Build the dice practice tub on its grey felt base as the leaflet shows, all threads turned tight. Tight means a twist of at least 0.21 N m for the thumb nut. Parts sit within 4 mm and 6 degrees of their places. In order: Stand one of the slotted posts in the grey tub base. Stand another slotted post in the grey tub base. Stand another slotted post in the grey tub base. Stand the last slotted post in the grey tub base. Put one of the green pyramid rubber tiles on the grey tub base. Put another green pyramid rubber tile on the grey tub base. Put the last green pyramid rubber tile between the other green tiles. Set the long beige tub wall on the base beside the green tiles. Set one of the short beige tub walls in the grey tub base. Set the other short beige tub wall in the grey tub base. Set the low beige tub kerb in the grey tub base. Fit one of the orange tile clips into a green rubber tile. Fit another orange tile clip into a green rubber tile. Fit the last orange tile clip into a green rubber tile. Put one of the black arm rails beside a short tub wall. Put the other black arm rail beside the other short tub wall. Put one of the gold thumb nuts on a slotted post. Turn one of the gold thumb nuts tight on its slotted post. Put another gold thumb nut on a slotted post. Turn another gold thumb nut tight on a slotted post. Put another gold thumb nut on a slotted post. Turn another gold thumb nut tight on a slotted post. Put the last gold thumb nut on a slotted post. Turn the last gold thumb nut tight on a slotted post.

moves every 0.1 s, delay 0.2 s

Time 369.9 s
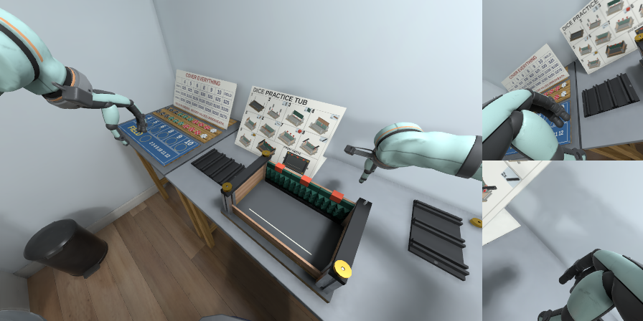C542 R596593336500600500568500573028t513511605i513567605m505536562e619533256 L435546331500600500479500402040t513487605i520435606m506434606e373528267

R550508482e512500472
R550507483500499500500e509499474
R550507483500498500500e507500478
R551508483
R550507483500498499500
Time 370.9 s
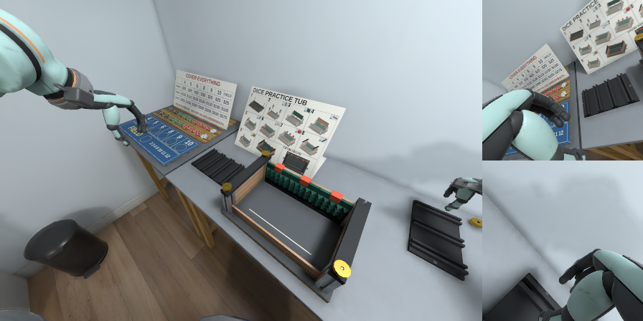C542 R652604318500600499563501578028t513511605i513567605m505536562e630535230 L435546331500600500480500402040t513487605i520435606m506434606e373529268

R523503491
R522503491500499500500
R521503492
R521504492500499499500
R521505492
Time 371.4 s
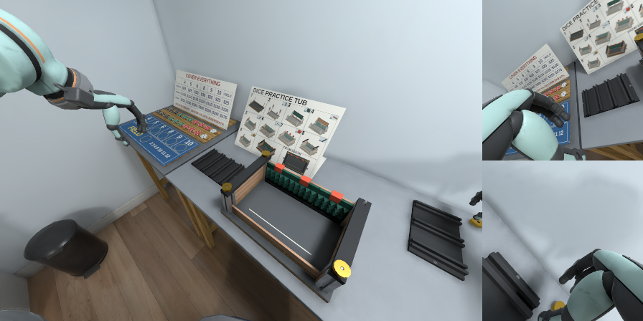C542 R668607312500600500561500579028t513511605i513567605m505536562e630538228 L435546331500600500480500402040t513487605i520435606m506434606e373529268

R521506492500499500500
R519507493
R514509494
R508510496
R503507498
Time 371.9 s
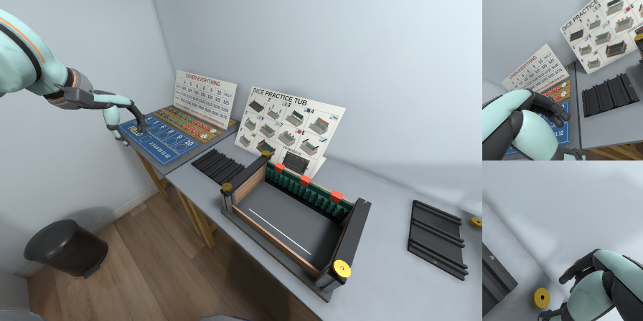C542 R680612308500600500560500580028t513511605i513567605m505536562e630543230 L435546331500600500480500402040t513487605i520435606m506434606e373529268

hold
hold
hold
hold
hold
R497498501
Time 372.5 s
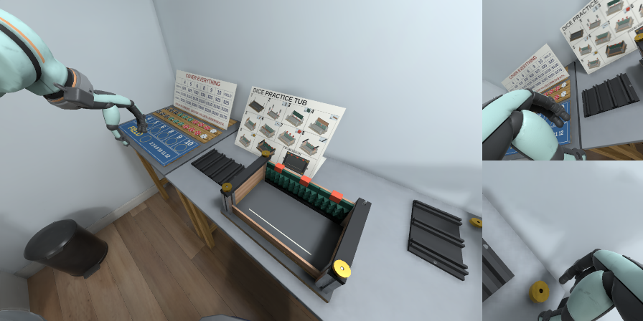C542 R681615308500600500560500580028t513511605i513567605m505536562e630544231 L435546331500600500480500402040t513487605i520435606m506434606e373529268

hold
hold
R498499500
R498502502500499500500
R499505505500498500500
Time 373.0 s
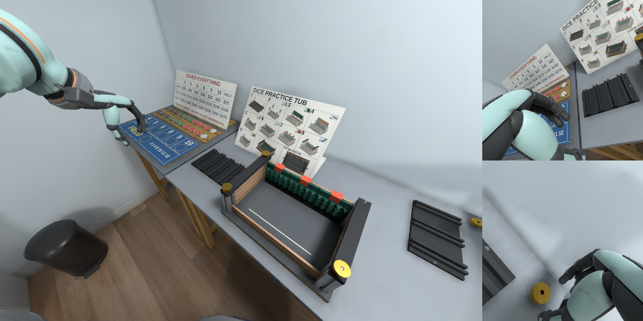C542 R681614308500600500560500580028t513511605i513567605m505536562e630544231 L435546331500600500480500402040t513487605i520435606m506434606e373529268

R499510506501498500500e498508512
R498513505t500503500i500497500
R499512502500499499500t500504500i500496500
R500510500t500502500i500498500
R499505499t500505499i500495499
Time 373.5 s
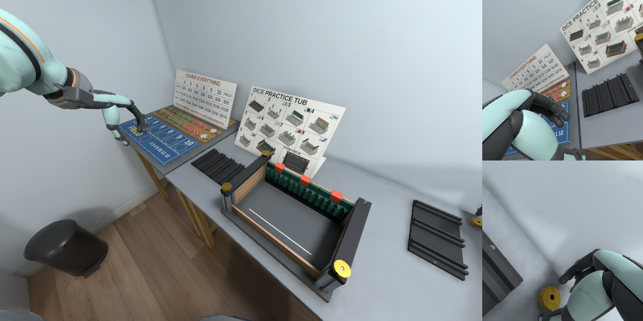C542 R680620311500600500558500581026t513512605i513566605m505536562e630547235 L435546331500600500480500402040t513487605i520435606m506434606e373529268

Rt500500499i500501500
Rt500499500i500501500
R499498499t500502500i500498500
Rt500504500i500495500
Rt500505500
Rt500504500i500495500
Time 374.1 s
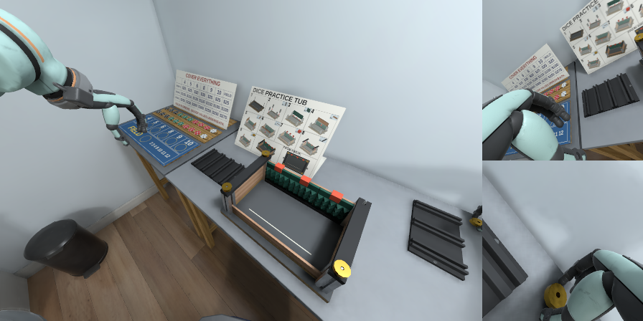C542 R680623311501600500558500582023t513515604i513564605m505536562e629549236 L435546331500600500480500402040t513487605i520435606m506434606e373529268

Rt500504500i500495500
Rt500504500i500497500
Rt500502499
Rt500507498i501493498m500500499
Rt501512497i502487497m500500497
Rt501513497i502487496
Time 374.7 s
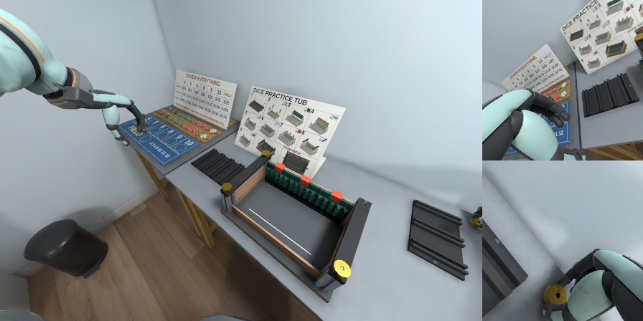C542 R680623311501600500558500582015t513520605i513559606m505536562e629549236 L435546331500600500480500402040t513487605i520435606m506434606e373529268

Rt501513497i502487496m500500497
Rm500500497
Rt501514497
Ri501488497m500500497
hold
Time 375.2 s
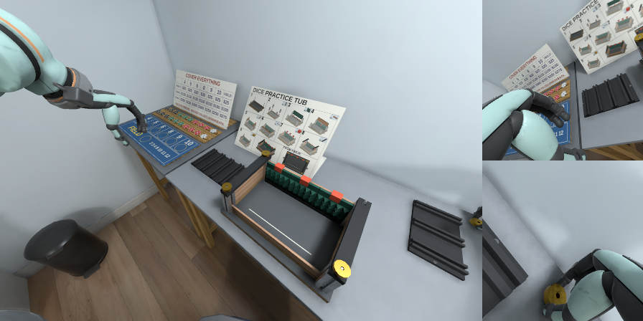C542 R680623311501600500558500582014t513520604i513557605m505536558e629549236 L435546331500600500480500402040t513487605i520435606m506434606e373529268

R499497499
R499491499m500500498
R498485499500499500500
R491478500500496500500
R484474499500493500500t501513497m500501499
